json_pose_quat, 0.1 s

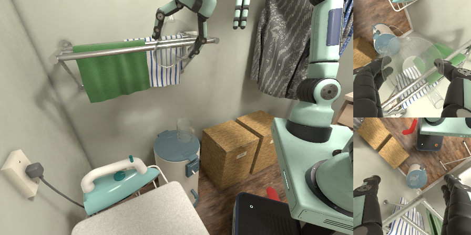R 432 -311 1389, 0 0 -100, 0 100 0, 152, tips 0 -92 177, 15 90 178, -15 90 178. L 623 62 1354, 54 -16 -83, 80 41 44, 106, tips 0 67 177, 15 -61 179, -15 -62 178. Camera 423 614 1425, 30 -79 -53, -94 -33 -4
{"right": {"position": [0.432, -0.311, 1.389], "rotation": [0.000, 0.000, 1.000, 0.000], "gripper": 0.152, "thumb": [0.000, -0.092, 0.177], "index": [0.015, 0.090, 0.178], "middle": [-0.015, 0.090, 0.178]}, "left": {"position": [0.623, 0.062, 1.354], "rotation": [0.281, 0.538, 0.790, 0.089], "gripper": 0.106, "thumb": [0.000, 0.067, 0.177], "index": [0.015, -0.061, 0.179], "middle": [-0.015, -0.062, 0.178]}}

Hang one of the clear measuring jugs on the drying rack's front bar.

{"left": {"position": [0.628, 0.059, 1.349], "rotation": [0.282, 0.538, 0.790, 0.089], "gripper": 0.091, "thumb": [0.000, 0.045, 0.178], "index": [0.015, -0.041, 0.178], "middle": [-0.015, -0.041, 0.178]}}
